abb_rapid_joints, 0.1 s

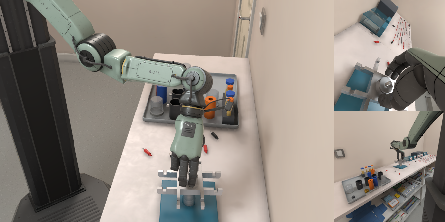R joints -29 41 55 -37 -87 74, 734 224 136, -1 -3 -100, 69 -72 1, 50, tips 19 22 149, 31 91 150, 8 90 149, -13 48 80. Torso joints 817. Base. Camera 1317 -233 883, -68 44 -58, 54 84 0
MoveAbsJ [-28.8,40.8,54.7,-36.9,-86.9,73.8], vmax, fine, tool0;
g_MoveTo 49.6;
Set_thumb [19.5,21.8,148.6];
Set_index [30.6,90.6,150.0];
Set_middle [8.5,90.3,149.4];
Set_ring [-13.4,48.3,79.5];
Set_torso [816.5];
Set_base [0.0,0.0,0.0];

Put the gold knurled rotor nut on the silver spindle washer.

MoveAbsJ [-28.8,40.8,55.2,-36.9,-87.3,73.5], vmax, fine, tool0;
g_MoveTo 49.5;
Set_thumb [19.6,21.3,148.9];
Set_index [31.1,90.6,149.3];
Set_middle [8.4,91.0,149.3];
Set_ring [-13.5,48.4,78.8];
Set_base [0.2,0.0,0.0];
